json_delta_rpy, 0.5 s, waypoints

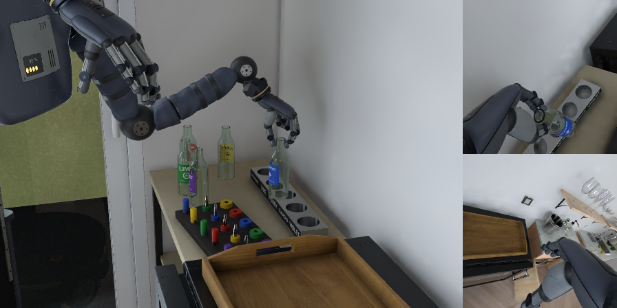R 456 -255 565, 0 0 -100, 100 0 0, 96, tips 15 -12 123, 21 106 124, 4 106 125, -13 107 122, -28 104 102. L 481 525 217, -1 -1 -100, -95 -30 1, 20, tips 15 -29 124, 24 -63 125, 6 -63 125, -10 -42 56, -22 -42 51. Base. Camera 939 -1048 819, -33 87 -36, 93 36 0

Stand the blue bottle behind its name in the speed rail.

{"right": {"position": {"x": -0.4, "y": 0.1, "z": 0.2}}, "left": {"position": {"x": 57.4, "y": -15.0, "z": -3.9}, "rotation": {"roll": 0.0, "pitch": -0.1, "yaw": -3.4}, "grip": 0.05, "thumb": {"thumb_x": 1.7, "thumb_y": -17.6, "thumb_z": -5.7}, "index": {"index_x": -1.6, "index_y": 9.9, "index_z": -3.0}, "middle": {"middle_x": 0.3, "middle_y": 8.8, "middle_z": -4.0}, "ring": {"ring_x": 0.0, "ring_y": -0.5, "ring_z": -0.5}, "little": {"little_x": 0.2, "little_y": -0.4, "little_z": -0.4}}}
